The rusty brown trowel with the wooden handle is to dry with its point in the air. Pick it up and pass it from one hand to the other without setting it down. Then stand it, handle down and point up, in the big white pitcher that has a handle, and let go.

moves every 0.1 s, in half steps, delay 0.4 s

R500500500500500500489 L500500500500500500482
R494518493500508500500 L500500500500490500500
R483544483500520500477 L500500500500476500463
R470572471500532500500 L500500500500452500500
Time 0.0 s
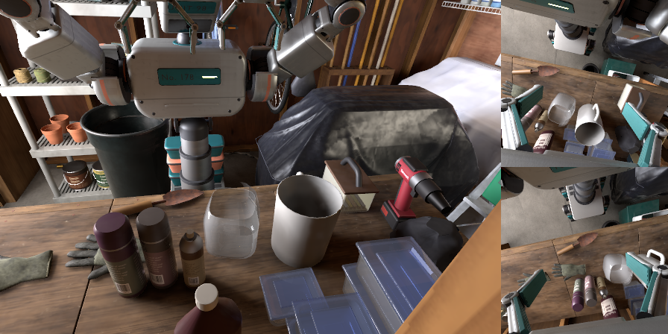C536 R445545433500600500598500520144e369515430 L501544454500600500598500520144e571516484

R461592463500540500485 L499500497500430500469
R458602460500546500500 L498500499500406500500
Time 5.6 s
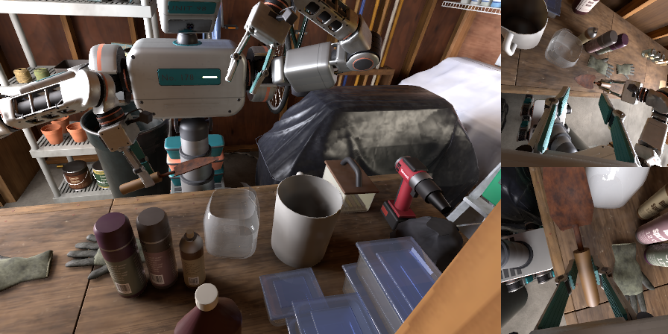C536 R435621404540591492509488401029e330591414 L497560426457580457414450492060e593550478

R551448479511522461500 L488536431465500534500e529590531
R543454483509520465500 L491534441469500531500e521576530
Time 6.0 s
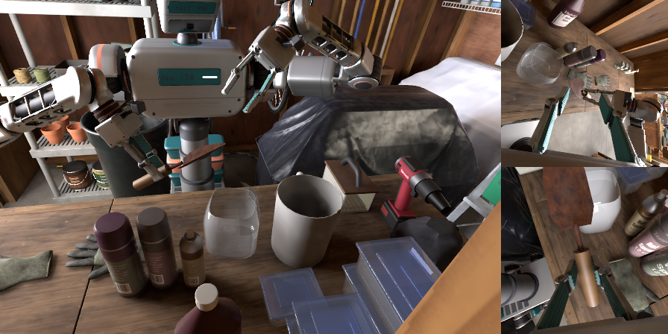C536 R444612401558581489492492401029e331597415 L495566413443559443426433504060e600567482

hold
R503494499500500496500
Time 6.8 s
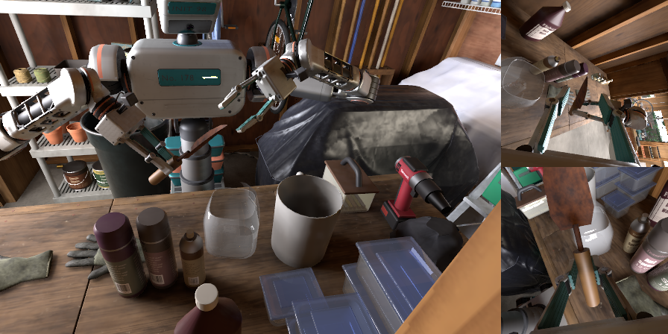C536 R451605398571569487482500402029e332603415 L493571404435539435438423516060e603579486

L452530453500498500500
L438536439
L438536439498498499500
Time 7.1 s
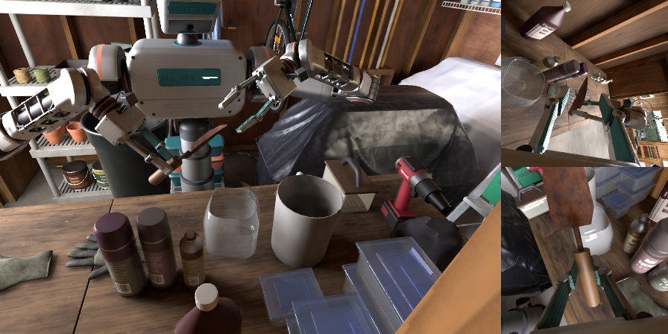C536 R451605398571569487482500402029e332603415 L493571404435539435438423516060e603579486

L447530449
L464520465
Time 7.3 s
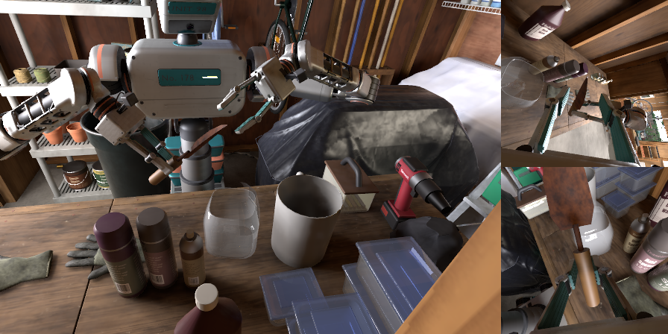C536 R451605398571569487482500402029e332603415 L491573402435539435438423516051e601579481

L481510482
hold
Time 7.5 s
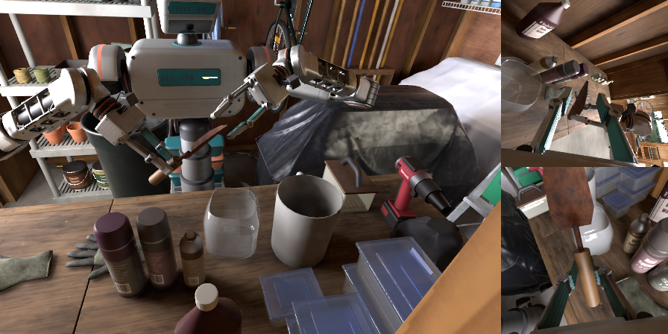C536 R451605398571569487482500402029e333603415 L486576397435539435438423516050e597581474

hold
hold
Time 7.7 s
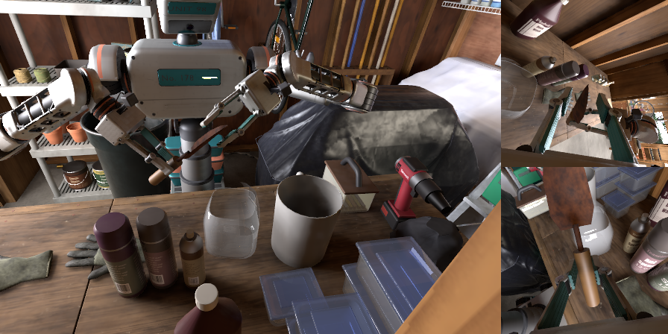C536 R451605398571569487482500402029e333603415 L481578392435539434438423516050e594582470

L500500500500500500460
L500500500500500500460
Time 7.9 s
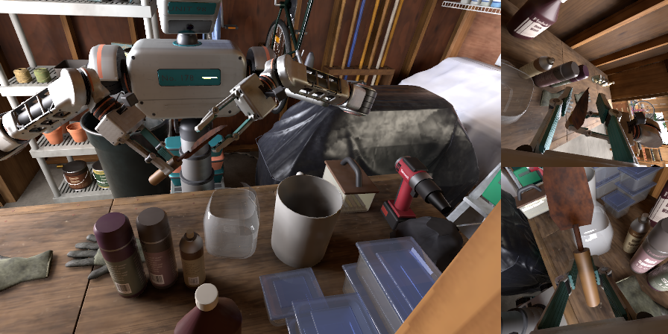C536 R451605398571569487482500402029e332603415 L480579391435539434438423516050e593582468

L500500500500500500460
hold
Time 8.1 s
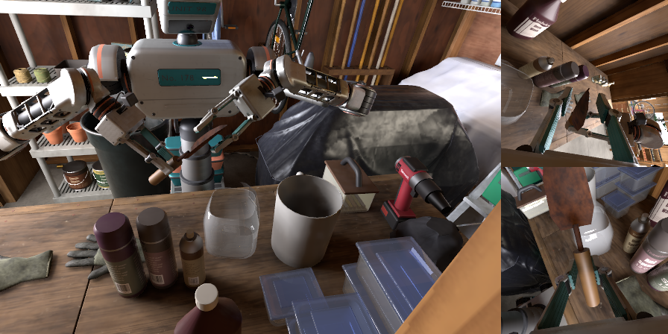C536 R451605398571569487482500402029e332603415 L480579391436539434438423516050e593582468

L500500500500500500466
hold
hold
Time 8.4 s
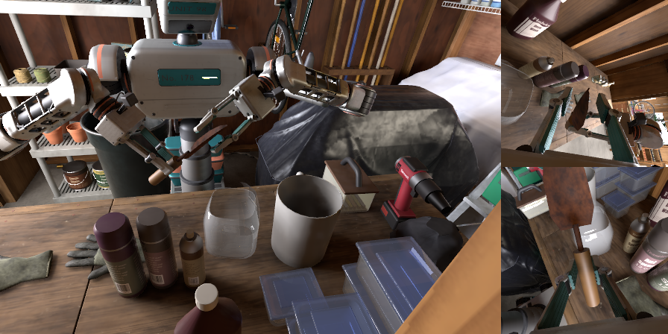C536 R451605398571569487482500402029e332603415 L480579391436539434438423516044e593582468

hold
R500500500500500500540
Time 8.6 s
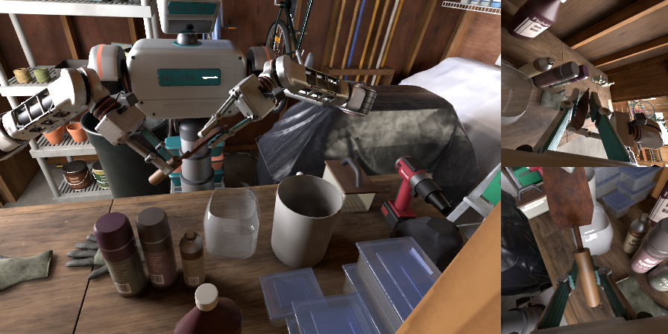C536 R451605398571569487482500402029e332603415 L480579391436539434438423516012e593582468

R500500500500500500540
R500500500500500500540
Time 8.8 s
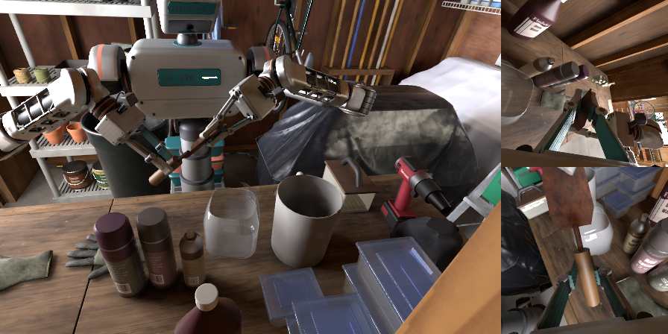C536 R451605398571569487482500402029e332603415 L480579391436539434438423516012e593582468

R500500500500500500526
hold
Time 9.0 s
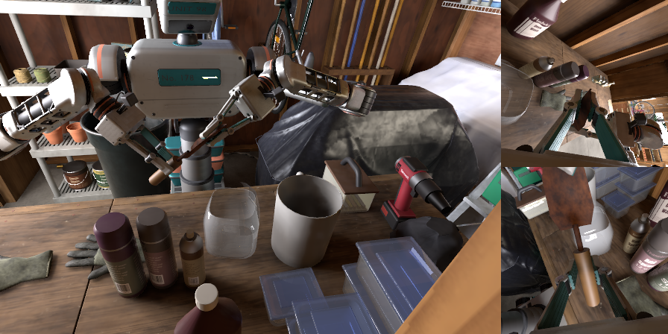C536 R451605398571569487482500402029e332603415 L480579391436539434438423516011e593582468

hold
R497498501
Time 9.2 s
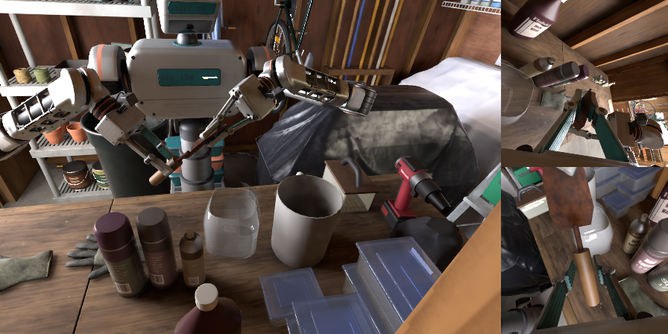C536 R451605398571569487482500402063e332603415 L480580391436539434437424516011e593582468

R479482505
R457462507 L502498501500500500500
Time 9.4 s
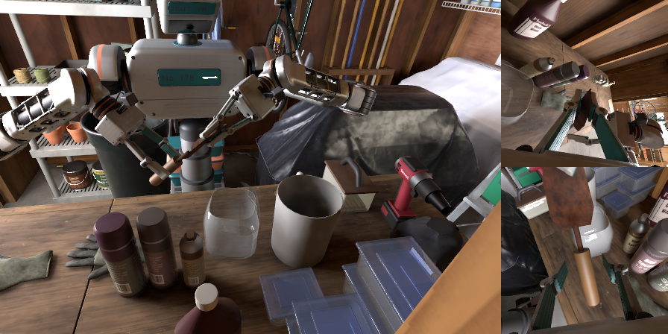C536 R451605398571569487482500402075e332603415 L480580391436539434437424516011e593582468

R429444507 L516488498499500497500
R409438501 L537474493498500495500
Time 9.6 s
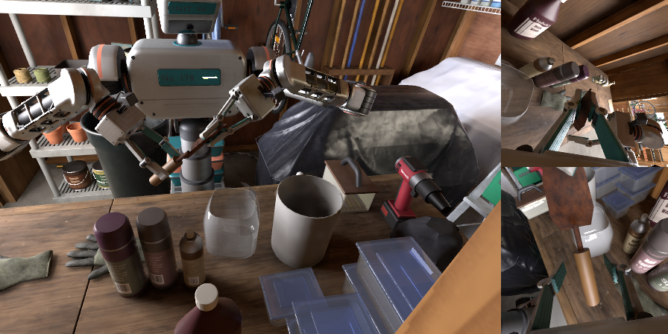C536 R451605398571569487482500402075e332603415 L480579391436539434437424516011e593582468

R393448493 L564458484497500490500
R388460484 L583446479498500489500
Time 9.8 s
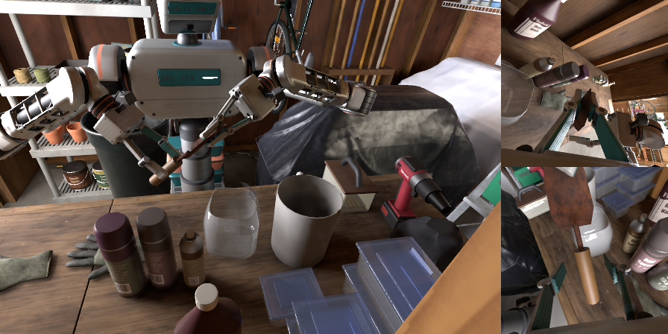C536 R448603398571569487482500402075e330602416 L480580391436539434437424516011e593582468

R398476480 L597436476497500486500e524458544
R418488479 L606430475496500483500e522458543
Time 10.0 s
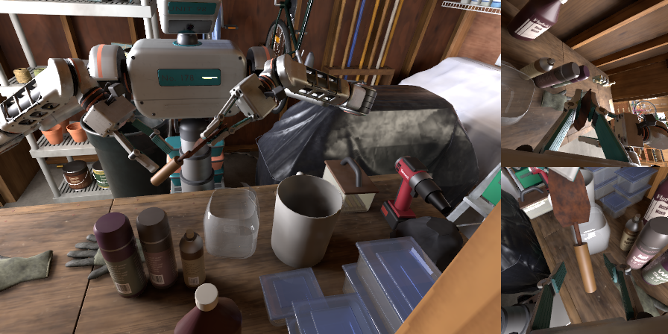C536 R441597399571569486481499402075e325599419 L482578390436540434436425517011e594581470

R450496485 L611428474496502483500e516458536
L613428475496502483500
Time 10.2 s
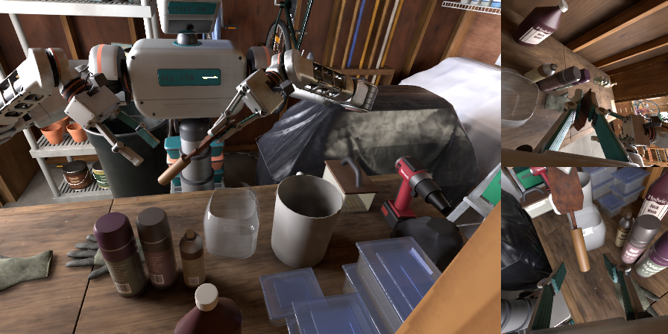C536 R432593398571569486481499402075e318596424 L488574389438542434433427517011e596578472

L613430473496502483500
L613434473494500483500
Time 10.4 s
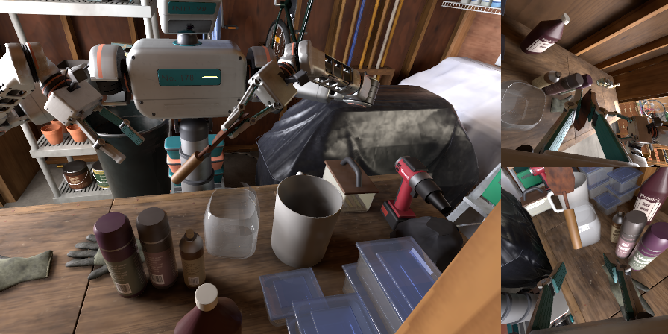C536 R424592396571569486482500402075e312595429 L497568387440544434430431518011e598575476

L616440472495500481500
R498500499 L618446473493502478500
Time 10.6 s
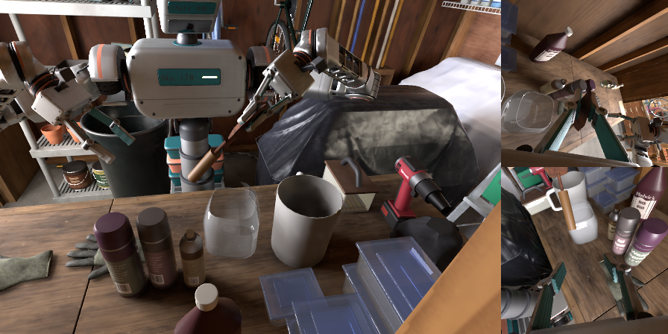C536 R421592395571569487482500402075e311595431 L506562384441547434426435519011e599571479

L623452471494502476500
L623456471494502476500
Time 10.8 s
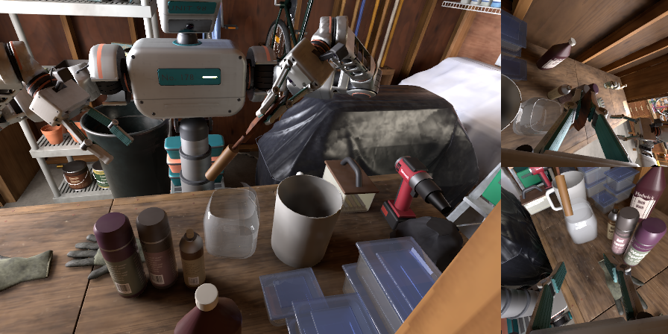C536 R421592395571569487482500402075e311595431 L514558383443549434424438520011e599570480

L626462469495502474500
L623470471495502474500
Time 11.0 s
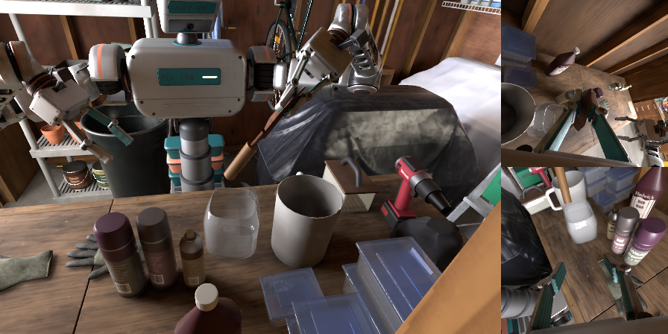C536 R421592395571569487482500402075e311595431 L526552380446552433420445522011e600566482

L609478474494500476500
L587486480495500479500
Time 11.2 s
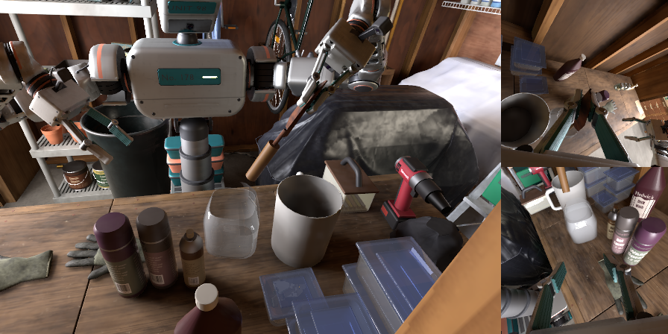C536 R421592394571569487482500402075e311595431 L533549378448554433417449524011e600565482

L556492488
hold
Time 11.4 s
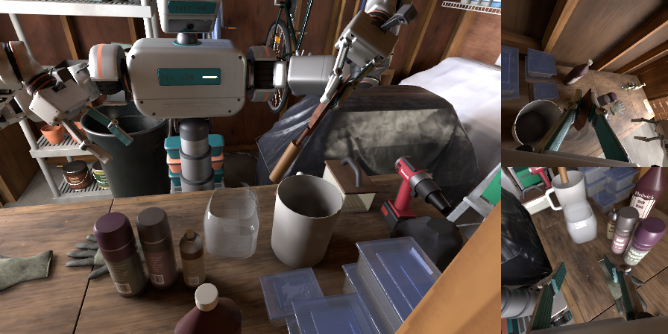C536 R421592395571569487482500402075e311595431 L544546376452556433414456525011e599562482

hold
hold
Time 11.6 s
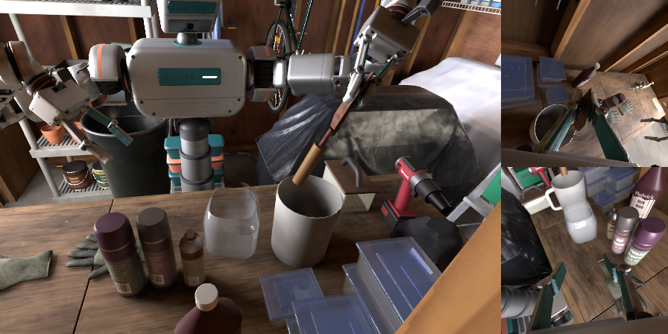C536 R421592394571569487482500402075e310595431 L555544373456559432411464526011e598559482

hold
L500526500
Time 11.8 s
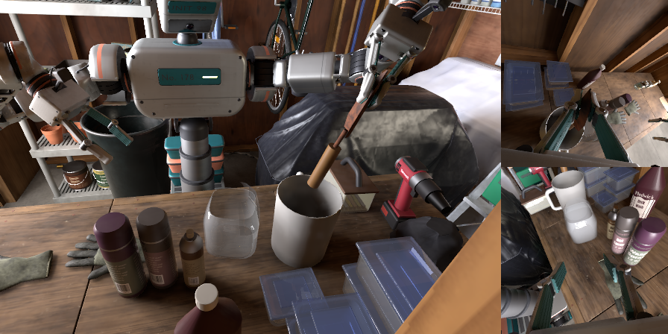C536 R421592395571569487482500402075e310595431 L558544373458560432410467526011e598558482

L501556498
L503596499
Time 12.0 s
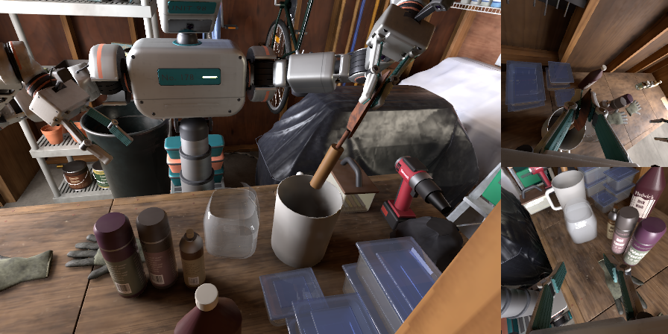C536 R421592394571569487482500402075e311595431 L558544373458560432409467526011e598558482

R502500501 L505620498499502502500
L504634500
L503640499501504503500e523560539
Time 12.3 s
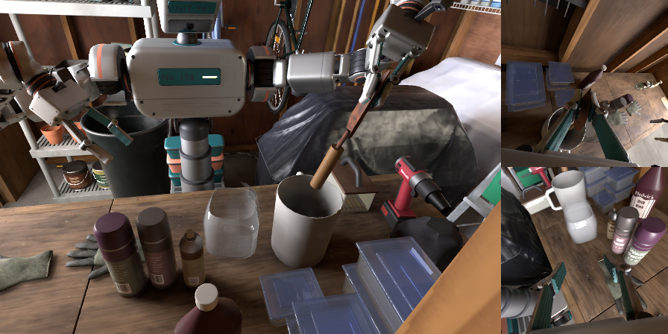C536 R420592395571569487482500402075e311595431 L558546373459560432409467526011e599560483

L502640501
L502638501
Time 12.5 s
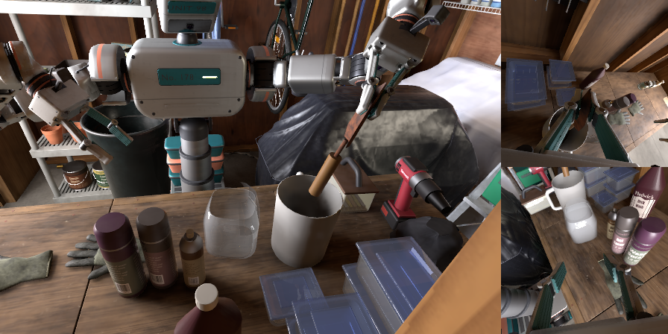C536 R421592394571569487482500402075e311595431 L559554372459560431409467526011e601565485

L502628501
L503610499
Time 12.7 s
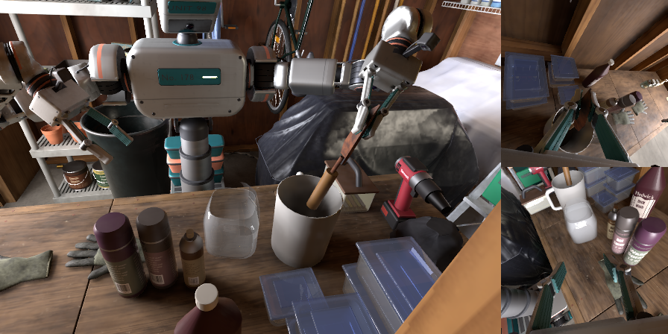C536 R421592395571569487482500402075e311595431 L559563372458559431410467527011e602569487

L502588501502502501500
L500566500
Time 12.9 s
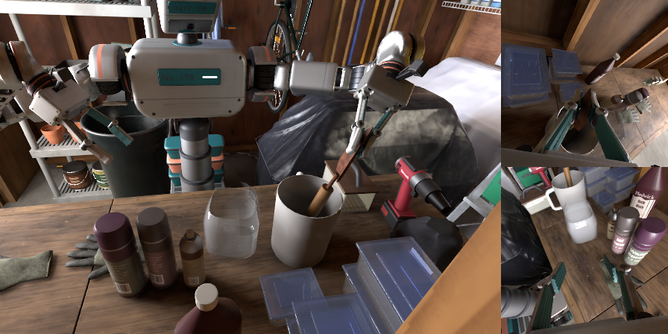C536 R421592395571569487482500402075e311595431 L559577372457559432410466527011e605575492

L502544501
L502528501
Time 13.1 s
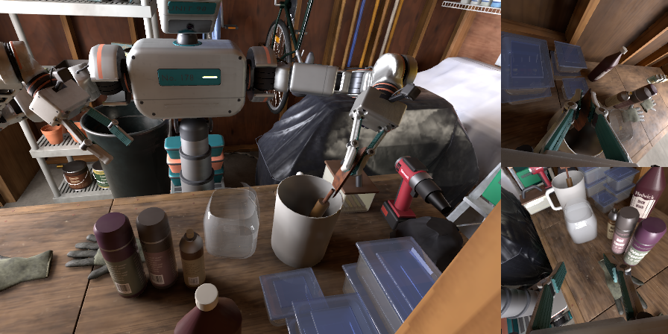C536 R421592395571569487482500402075e311595431 L559588372457559432410466528011e606579494

L502514501
hold
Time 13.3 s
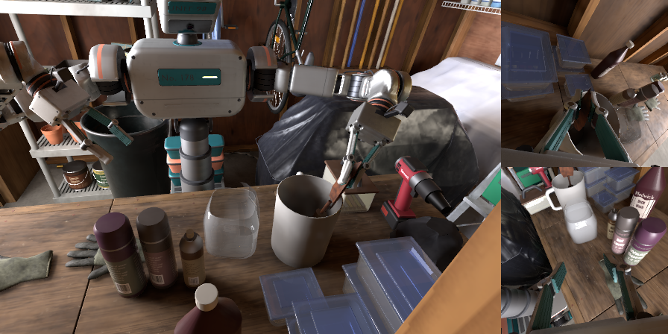C536 R421592395571569487482500402075e311595431 L559595372456559432410466528011e606581495

hold
L500502500500500500538
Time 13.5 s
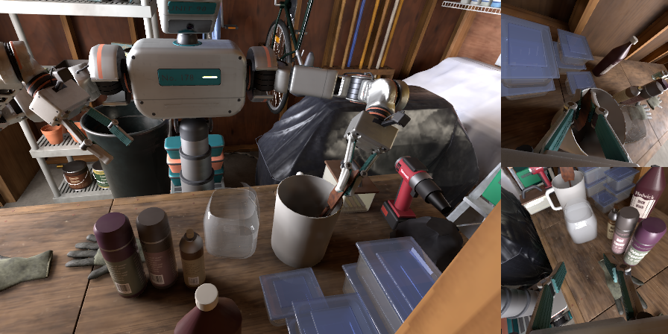C536 R421592395571569487482500402075e311595431 L560599372456559432410466528011e606582495

hold
hold
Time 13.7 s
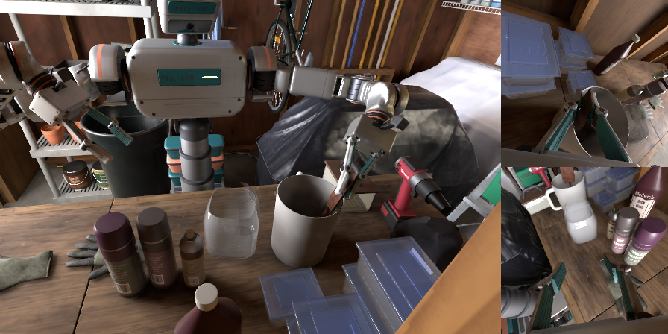C536 R421592395571569487482500402075e311595431 L560600372456559433410466528011e606583495

L498502499
hold
hold
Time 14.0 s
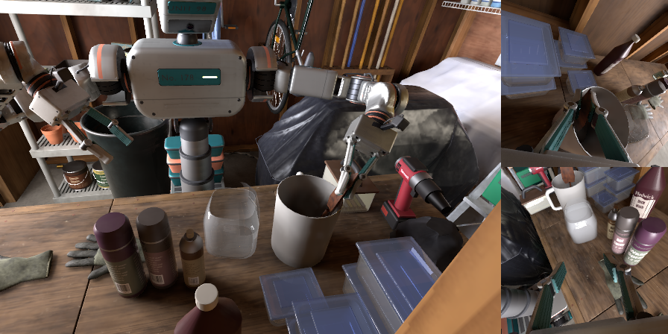C536 R421592395571569487482500402075e311595431 L560600372456559433410466528011e606583496

L501498503
L508490512
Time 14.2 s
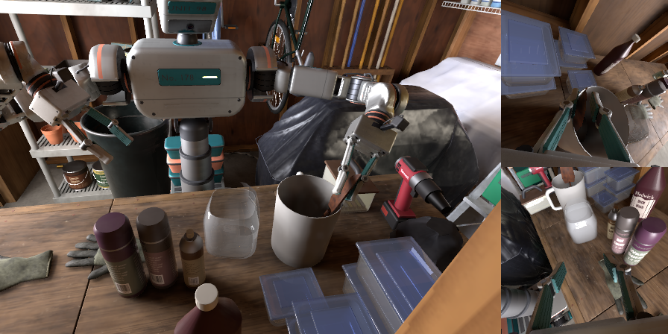C536 R421592395571569487482500402075e311595431 L560600372456559433410466528047e606583496

L518478524
L528460543
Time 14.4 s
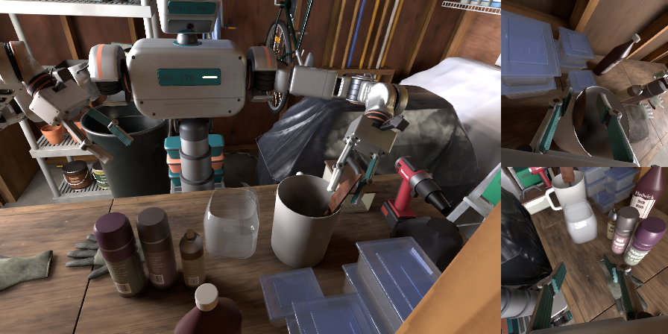C536 R421592395571569487482500402075e311595431 L560600372456559433410466528050e606583496

L537446559
L546436569
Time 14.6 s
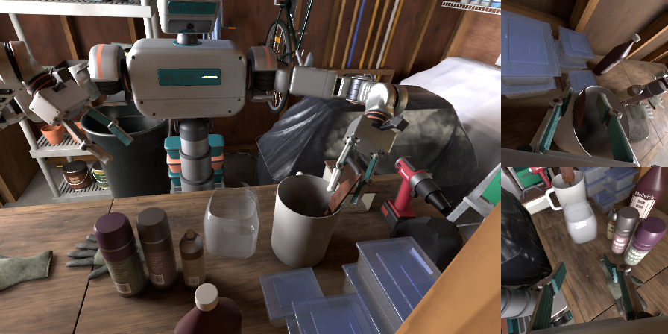C536 R421592395571569487482500402075e311595431 L560600372456559433410466528050e606583496

L550430575
L549426577
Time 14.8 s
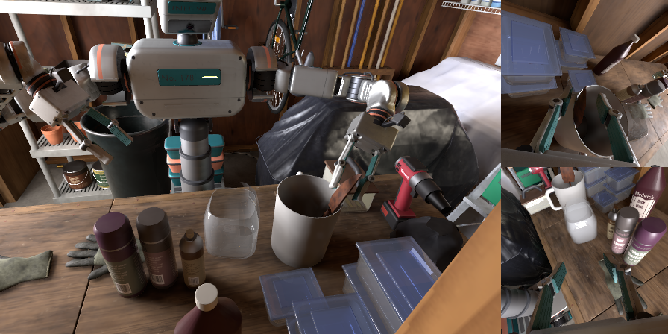C536 R421592395571569487482500402075e311595431 L562597375456559432410466528050e607582499

L548424575
L542432563
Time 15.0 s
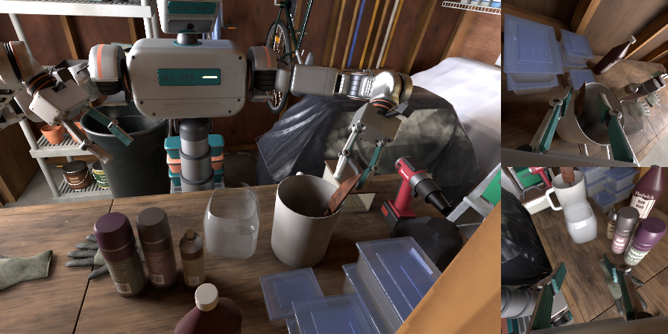C536 R421592395571569487482500402075e311595431 L566592381456559432410466528050e608580504

L532444551
L520468531
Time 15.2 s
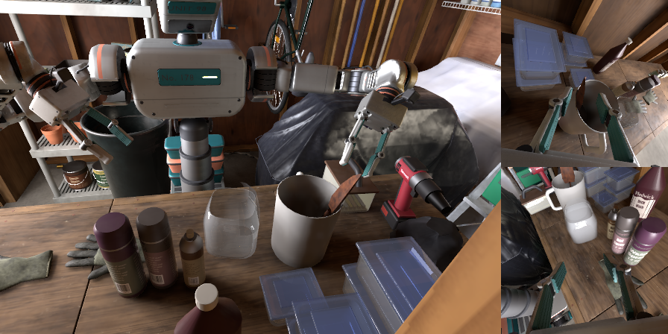C536 R421592395571569487482500402075e311595431 L570586387456559432410466528050e609579509

L509484514
hold
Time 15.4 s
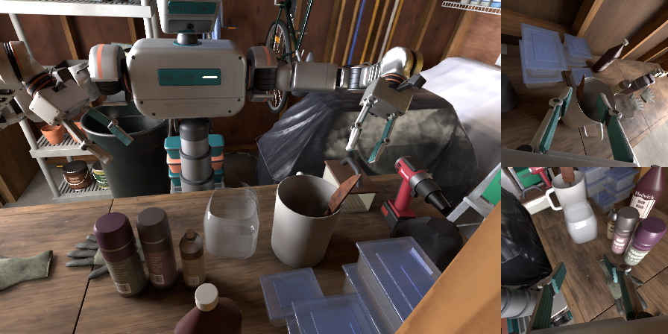C536 R421592395571569487482500402075e311595431 L573580393456559432410466528050e609578513

hold
hold
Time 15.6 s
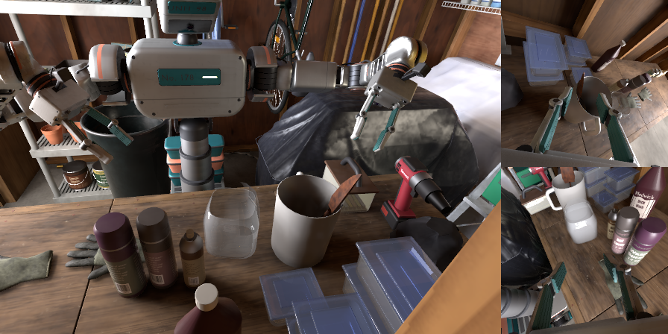C536 R421592395571569487482500402075e311595431 L576576396456559432410466528050e609577515

hold
hold
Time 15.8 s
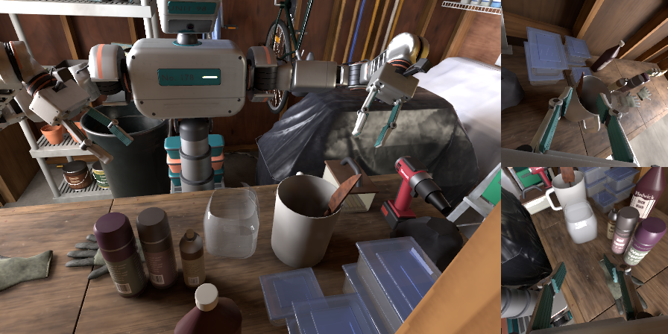C536 R421592395571569487482500402075e311595431 L576576397456559432410466528050e609577515

hold
hold
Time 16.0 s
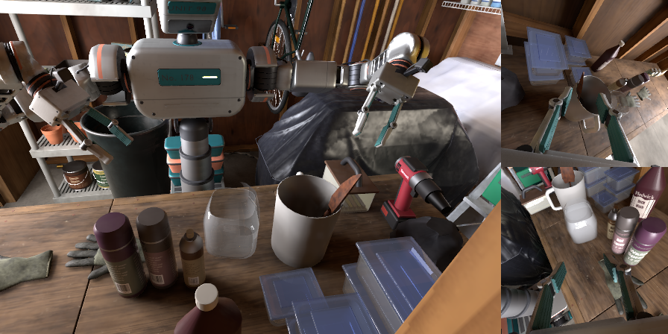C536 R421592395571569487482500402075e311595431 L576576397456559432410466528050e609577515

hold
hold
